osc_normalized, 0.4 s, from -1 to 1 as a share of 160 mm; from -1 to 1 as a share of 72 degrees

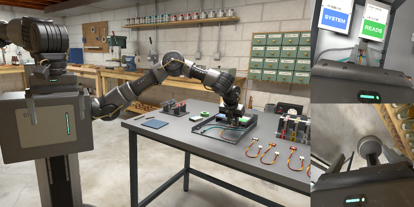R 452 67 219, 0 0 -100, 0 -100 0, 110. L 264 865 36, -24 44 -87, 88 48 0, 23. Base. Camera 1065 109 406, -90 36 -26, 37 93 1

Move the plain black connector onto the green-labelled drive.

[0.000, 0.000, 0.000, 0.000, 0.000, 0.000, -1.00, -0.039, 0.079, -0.004, 0.000, 0.000, 0.000, 0.99, 0.000, 0.000, 0.000]
